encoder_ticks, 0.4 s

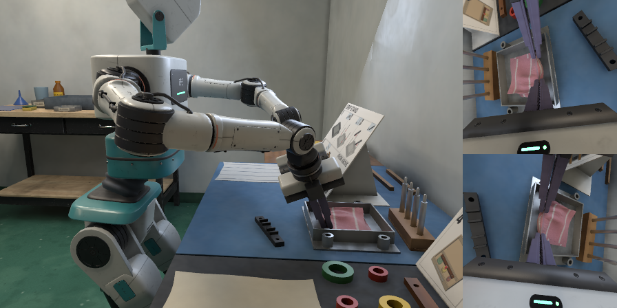R joints 76 62 -86 98 -91 53 -61, 548 -251 831, 34 37 -86, 93 1 37, 3. L joints 86 -3 -100 71 -107 53 -13, 548 -165 830, 34 -37 -86, -93 -1 -37, 2. Torso joints 311. Base. Camera 396 -1048 1180, -9 97 -23, 100 9 0
2908,2755,1071,3163,1015,2648,1350,3,3028,2017,906,2852,832,2650,1899,2,311,0,0,2048

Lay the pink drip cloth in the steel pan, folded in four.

2907,2755,1072,3161,1016,2648,1348,19,3027,2017,906,2851,833,2650,1899,18,311,0,0,2048
